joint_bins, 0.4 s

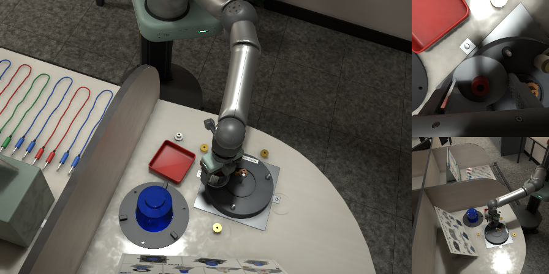R joints -24 74 -66 55 62 81 -43, 729 0 67, 0 0 -100, -31 95 0, 79. Torso joints 439. Base. Camera 1218 -300 1169, -47 23 -85, 25 96 12

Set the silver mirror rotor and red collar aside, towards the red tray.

128 128 128 129 128 127 128 219 128 128 128 128
